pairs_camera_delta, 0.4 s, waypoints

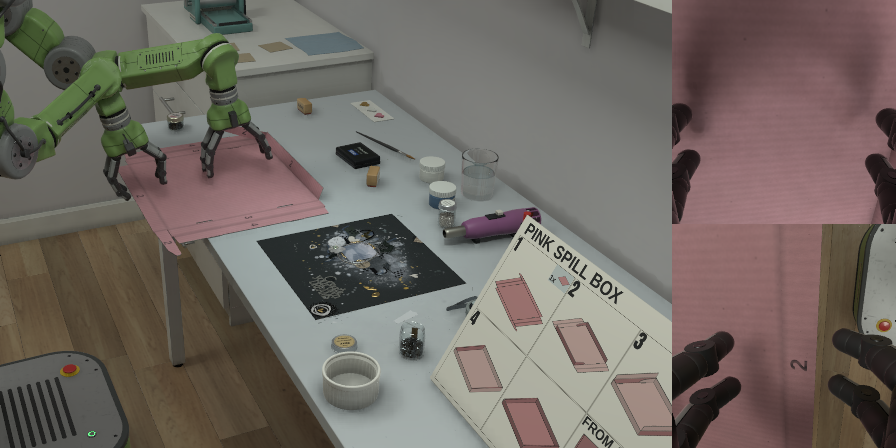R -418 -88 1962, 22 80 56, -88 41 -24, 66, tips 18 -41 147, 18 41 147, -18 40 146, -18 -41 147. L -225 -145 2066, 12 84 52, 90 -31 30, 125, tips 19 71 147, 18 -71 147, -18 -71 147, -18 70 147. Base. Camera 1651, 1 -88 -48

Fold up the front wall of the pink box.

R: position x=+10 y=+27 z=+19 rotation rx=+0.0 ry=+0.0 rz=-0.1 thumb thumb_x=+0 thumb_y=+0 thumb_z=+0 index index_x=+0 index_y=+0 index_z=+0 middle middle_x=+0 middle_y=+0 middle_z=+0 ring ring_x=+0 ring_y=+0 ring_z=+0 | L: position x=+0 y=+29 z=+16 rotation rx=+0.6 ry=+0.8 rz=-1.4 grip=-1 thumb thumb_x=+0 thumb_y=+0 thumb_z=+0 index index_x=+0 index_y=+0 index_z=+0 middle middle_x=+0 middle_y=+0 middle_z=+0 ring ring_x=+0 ring_y=+0 ring_z=+0 | base forward=+0 left=+0 turn_left=+0.0
